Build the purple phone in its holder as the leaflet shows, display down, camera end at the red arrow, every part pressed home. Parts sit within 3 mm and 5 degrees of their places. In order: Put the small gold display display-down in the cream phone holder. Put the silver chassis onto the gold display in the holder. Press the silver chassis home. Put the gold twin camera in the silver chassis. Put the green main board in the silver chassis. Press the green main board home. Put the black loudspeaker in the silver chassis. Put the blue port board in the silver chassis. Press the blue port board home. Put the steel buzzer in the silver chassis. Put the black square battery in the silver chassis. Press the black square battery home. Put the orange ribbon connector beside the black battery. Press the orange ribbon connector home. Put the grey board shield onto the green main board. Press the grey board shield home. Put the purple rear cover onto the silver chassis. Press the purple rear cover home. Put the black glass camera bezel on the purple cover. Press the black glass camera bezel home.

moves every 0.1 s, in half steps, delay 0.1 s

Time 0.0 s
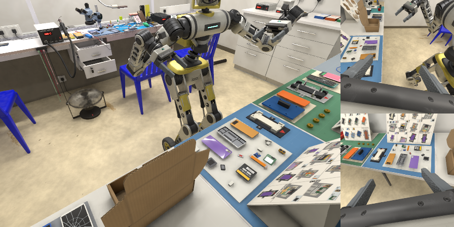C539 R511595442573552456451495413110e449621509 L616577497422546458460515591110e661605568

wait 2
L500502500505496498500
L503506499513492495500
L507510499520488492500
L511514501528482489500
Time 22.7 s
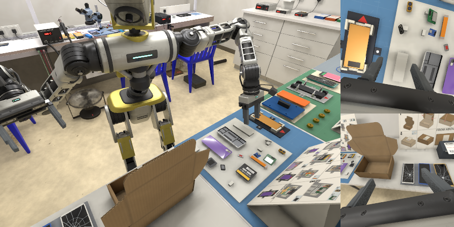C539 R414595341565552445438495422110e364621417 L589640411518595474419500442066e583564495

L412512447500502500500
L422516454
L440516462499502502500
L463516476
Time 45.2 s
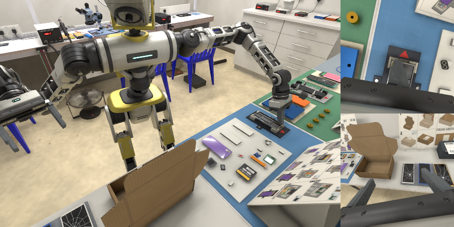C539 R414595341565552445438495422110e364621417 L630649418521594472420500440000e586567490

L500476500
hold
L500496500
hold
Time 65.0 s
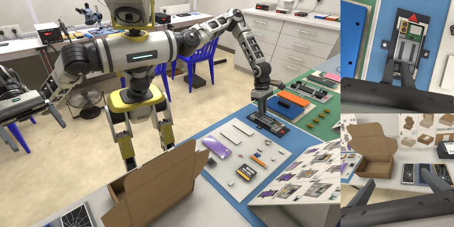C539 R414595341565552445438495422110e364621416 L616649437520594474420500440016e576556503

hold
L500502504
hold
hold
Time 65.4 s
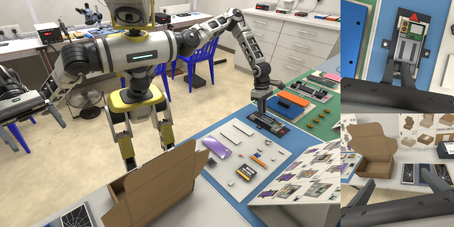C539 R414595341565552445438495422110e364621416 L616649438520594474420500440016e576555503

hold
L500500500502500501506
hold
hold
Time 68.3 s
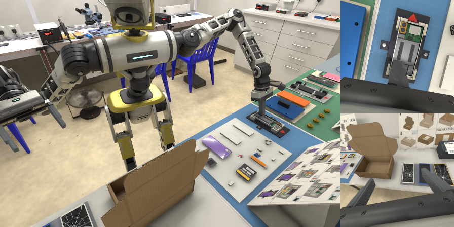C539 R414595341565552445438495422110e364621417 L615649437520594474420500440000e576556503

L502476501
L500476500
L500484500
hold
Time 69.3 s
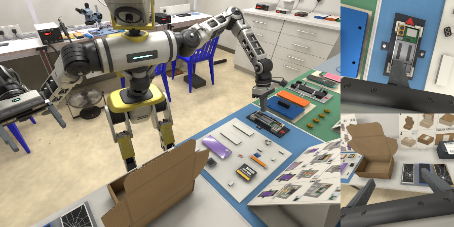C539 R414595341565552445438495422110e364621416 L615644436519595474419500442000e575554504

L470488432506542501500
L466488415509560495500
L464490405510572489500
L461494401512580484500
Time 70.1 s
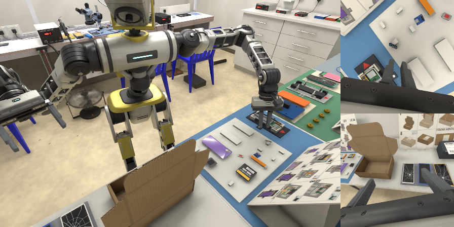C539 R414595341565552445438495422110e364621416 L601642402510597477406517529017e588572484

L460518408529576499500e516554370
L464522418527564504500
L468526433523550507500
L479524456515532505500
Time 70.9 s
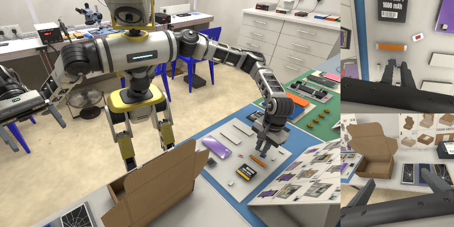C539 R414595341565552445438495422110e364621416 L590649376500600500450500587017e590587448

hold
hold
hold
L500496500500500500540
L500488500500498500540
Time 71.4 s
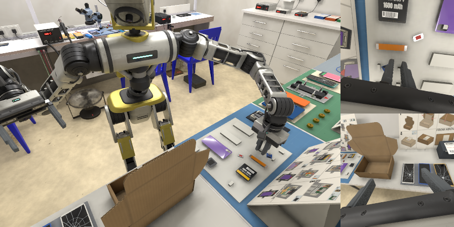C539 R414595341565552445438495422110e364621416 L590649376500600500450500586017e590587448

L497472501499488502540
L495460502497472505524
L489456504492444507500
L484460506489422510500
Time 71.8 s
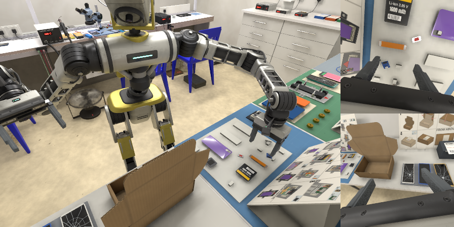C539 R414595341565552445438495422110e364621416 L589642376498600498437500578080e591586449

L483466507486414511500
L483468507484412510500
L483470507483412507500
L483472507483412503500
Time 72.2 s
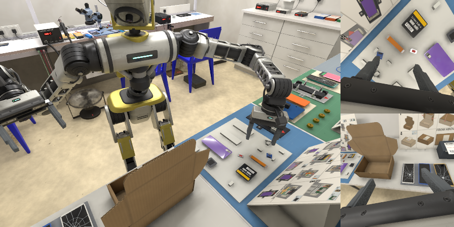C539 R414595341565552445438495422110e364621416 L586636377496599487406501533080e592583457

L484474510482412500500
L485474513483412498500
L484474515486420498500
L485476513489432495500
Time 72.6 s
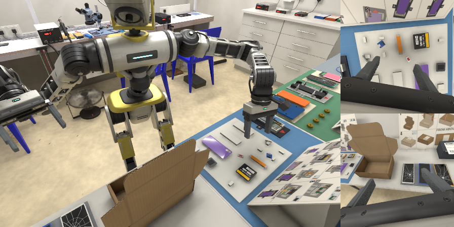C539 R414595341565552445438495422110e364621416 L582629380511596474407500463080e592581464

L489482510491450496500
L492488507495470497500
L497494505498486499500
hold
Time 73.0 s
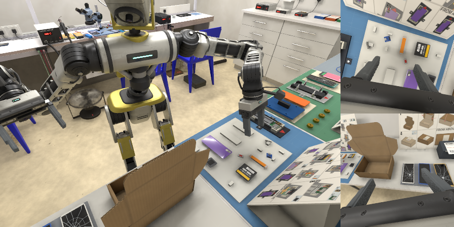C539 R414595341565552445438495422110e364621416 L580625382522594474423500436080e592581464

hold
hold
L504508497502506501460
L509520495504514502460
L519538493509530504460
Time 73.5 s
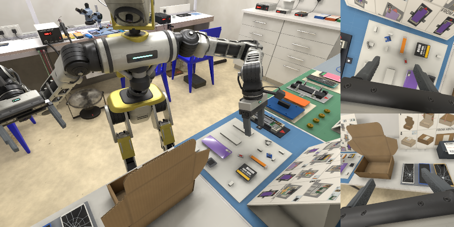C539 R414595341565552445438495422110e364621416 L580626382521594474423500436075e592581464

L531548491514548509460
L546552487518566509465
L557546483522578506500
L564540482525582503500e500508445
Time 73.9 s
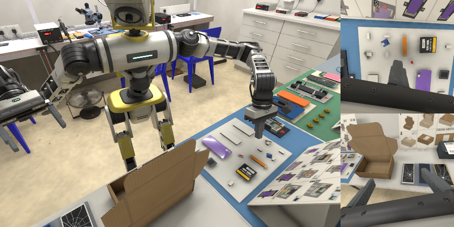C539 R414595341565552445438495422110e364621416 L587635380509597478406501465000e592583463

L566534483524582501500e498508435
L566530483521572499500
L560530487518560495500
L543524490512540494500
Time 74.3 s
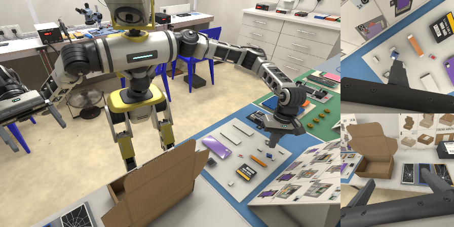C539 R414595341565552445438495422110e364621416 L601643376498600494402500521000e591585451

L524518496506522496500
L512508499504510497500
hold
hold
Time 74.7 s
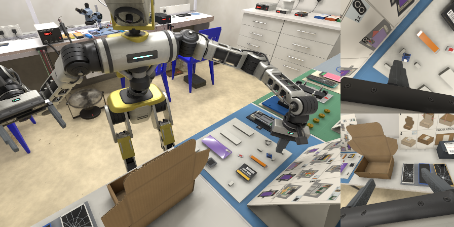C539 R414595341565552445438495422110e364621416 L607647375500600500409500540000e590586444

hold
L489502504498498499517
L480502510
L477506511
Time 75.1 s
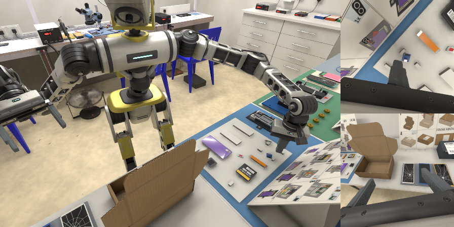C539 R414595341565552445438495422110e364621416 L606647375500600500409500540006e590586445

L480512508
L487510505
L496504503
L500500500499500502500
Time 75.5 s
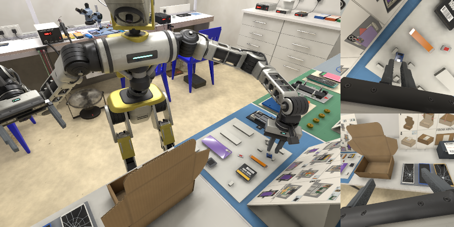C539 R414595341565552445438495422110e364621416 L602649377501600500408501540017e590587448

hold
hold
L499508502
L497516501
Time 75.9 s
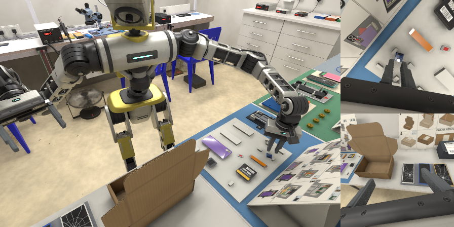C539 R414595341565552445438495422110e364621416 L602649377500600500408500540017e590587448

L497522501
L497524501
L499520502
L500512500
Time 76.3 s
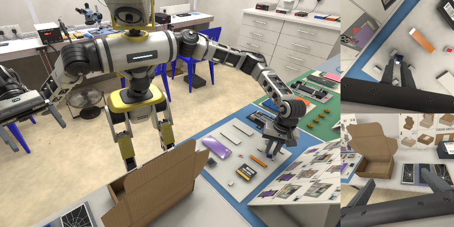C539 R414595341565552445438495422110e364621416 L601653377500600500408500540017e590588448

hold
hold
hold
L500500500501500498491
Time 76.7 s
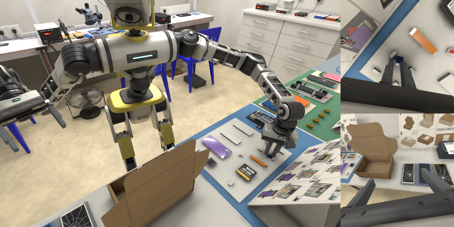C539 R414595341565552445438495422110e364621416 L601654377500600500408500540017e590589448

hold
hold
hold
L500498500
L500492500
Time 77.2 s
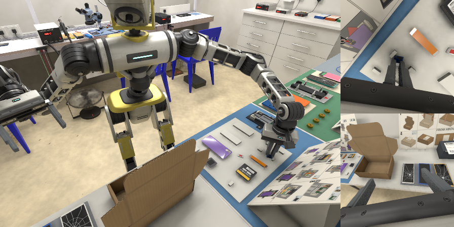C539 R414595341565552445438495422110e364621416 L601654377501600500408501540008e590589447

L501476507498496499500
L504458520495490496500
L511450545488478488500
L520456574477464478500
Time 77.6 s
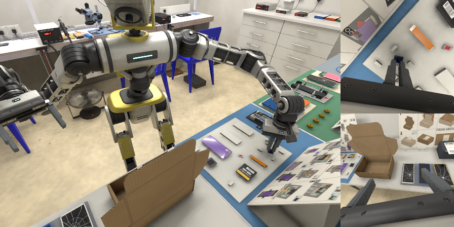C539 R414595341565552445438495422110e364621416 L602648380503600498406504535008e590587451

L521470594473452474500
L519480603475446477500
L518488606481442489500
L515496612490440502500
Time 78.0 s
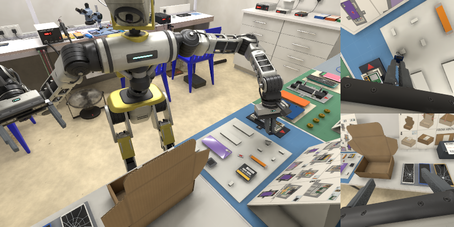C539 R414595341565552445438495422110e364621416 L606642400524596485403524498008e590577476

L512506614500440518500
L508512613508444530500
L507516605510450534500
L504520593509458531500
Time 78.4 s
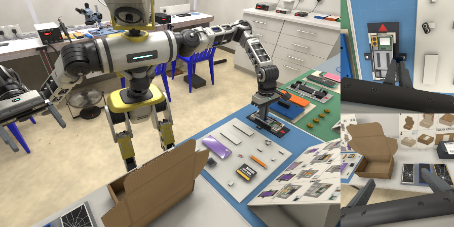C539 R414595341565552445438495422110e364621416 L609643424515599494410511457008e585565492

L504522571506470525500
L503518544504484515500
L502512523504492506500
L500506509
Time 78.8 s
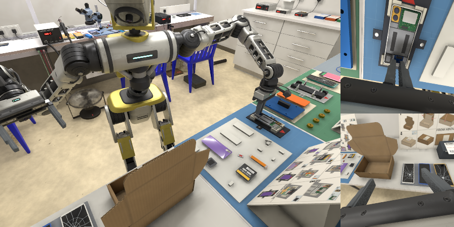C539 R414595341565552445438495422110e364621416 L610647437500600500419500441008e582561496

hold
hold
L498502499
L498504499498502499500
L500506500
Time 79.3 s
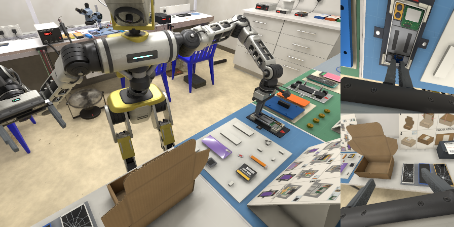C539 R414595341565552445438495422110e364621416 L609648438500600500420500441008e582561496

L500506500
L500508500
L500508500
hold
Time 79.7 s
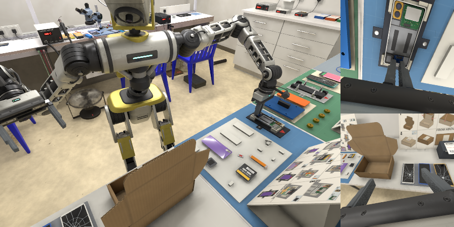C539 R414595341565552445438495422110e364621416 L609649438500600500419500441008e582561496

L500502500
hold
L499500502
L498502504
L499502502
hold
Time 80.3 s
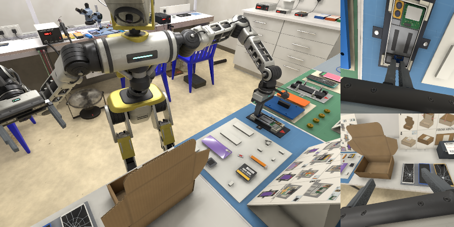C539 R414595341565552445438495422110e364621416 L609650438500600500419500441008e582561496

hold
L500502500500500500506
hold
hold
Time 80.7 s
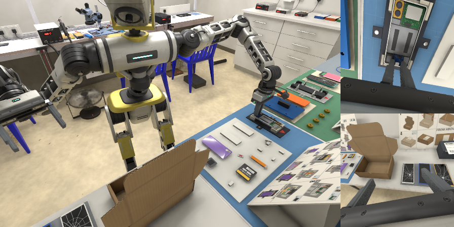C539 R414595341565552445438495422110e364621416 L609650438500600500419500441015e582561496

hold
L500498500
L500494500
L500492500
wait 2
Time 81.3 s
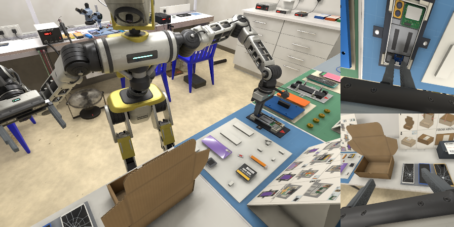C539 R414595341565552445438495422110e364621416 L609649438500600500419500441014e582561496

hold
L501500498500500500486
hold
hold
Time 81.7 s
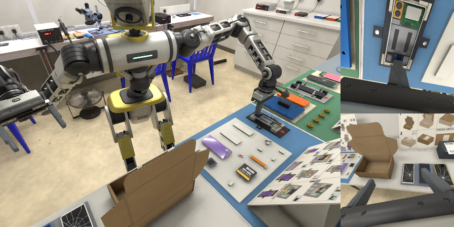C539 R414595341565552445438495422110e364621416 L609649438500600500419500441000e582561496

hold
L501500498
L504500495
L505500494502500501500
L505500494
L505502494
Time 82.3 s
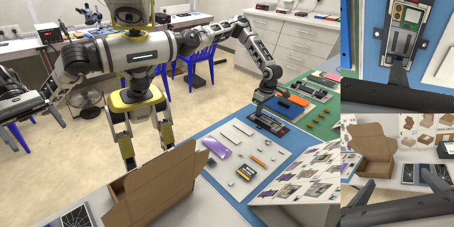C539 R414595341565552445438495422110e364621416 L610649437500600500419500441000e582562495

L504508497
L500514500
L500516500
L500520500
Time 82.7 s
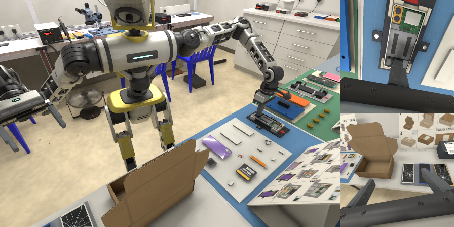C539 R414595341565552445438495422110e364621416 L611650436500600500419500441000e583563494

L500528500
L500530500
hold
L500526500
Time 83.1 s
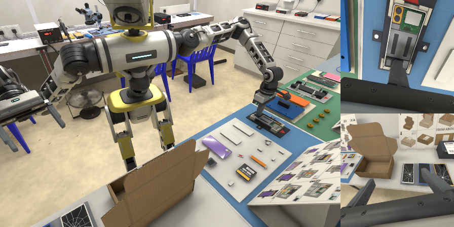C539 R414595341566552445438495422110e364621417 L611650436501600500419501441000e583563494

L500518500
L500512500
L500506500
L500504500
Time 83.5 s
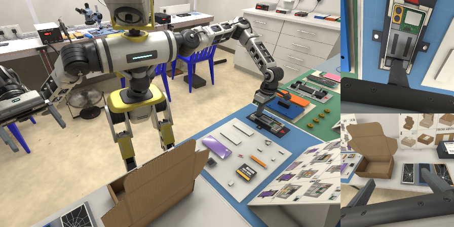C539 R414595341565552445438495422110e364621416 L611650436500600501419500441000e583563494

hold
hold
L500494500
L500484500
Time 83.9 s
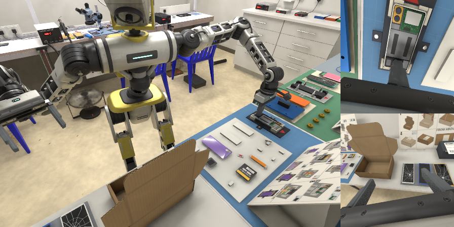C539 R414595341565552445438495422110e364621416 L611650436500600501419500441000e583563494

L500476500e495500511
L500476500
L500486500
hold
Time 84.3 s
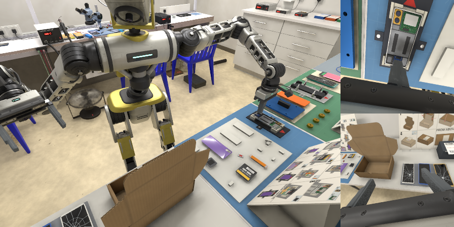C539 R414595341565552445438495422110e364620417 L611646436500600500419500441000e582563496

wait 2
L495496491498498499521
L488492479495496496500
L478490458493492488500
L470488441489490481500
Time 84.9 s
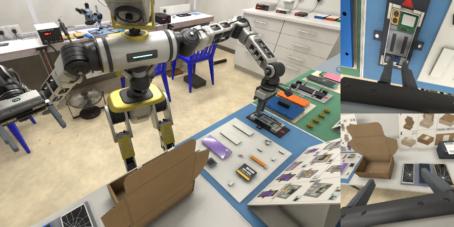C539 R414595341565552445438495422110e364620417 L609645434501600499420500440021e582562496

L462488426483486476500
L456488417478482476500
L451490412478480481500
L449494411481480489500
